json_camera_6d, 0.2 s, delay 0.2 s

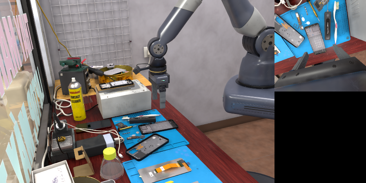R 89 39 998, 6 93 36, -25 -33 91, 87. Camera 517, -7 -93 -36
{"arm": {"position": [0.089, 0.039, 0.998], "rotation": [-0.967, 0.139, -0.212, -0.248, -0.333, 0.910], "gripper": 0.087}}

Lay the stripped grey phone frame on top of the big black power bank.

{"arm": {"position": [0.111, 0.097, 1.007], "rotation": [-0.968, 0.139, -0.211, -0.246, -0.330, 0.911], "gripper": 0.087}}
